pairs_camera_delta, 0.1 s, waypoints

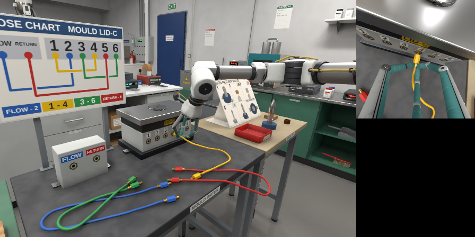R 10 75 896, -27 69 67, 86 -14 49, 6, tips 0 -10 201, 5 7 200, -5 9 200. Base. Camera 429, 4 -95 -32

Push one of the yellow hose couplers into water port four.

position x=-4 y=-2 z=+6 rotation rx=+0.2 ry=+0.0 rz=+0.2 grip=-6 thumb thumb_x=+0 thumb_y=+16 thumb_z=-6 index index_x=+0 index_y=-14 index_z=-2 middle middle_x=-1 middle_y=-6 middle_z=+0
